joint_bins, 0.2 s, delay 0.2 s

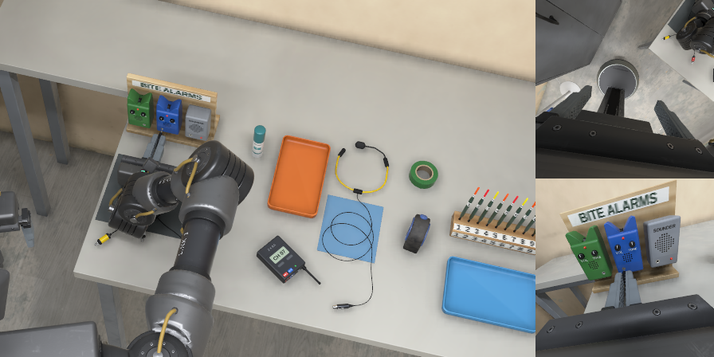R joints 88 25 -139 94 -23 -87 -18, 687 -318 52, 92 -36 -14, -36 -93 0, 6. L joints 140 1 -85 111 -72 47 -150, 316 -19 375, 0 0 -100, 0 -100 0, 110. Torso joints 685. Camera -370 -240 1686, 49 -16 -86, -17 -98 8

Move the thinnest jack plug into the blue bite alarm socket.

128 127 127 126 129 130 129 1 128 128 128 128 128 128 128 255 128
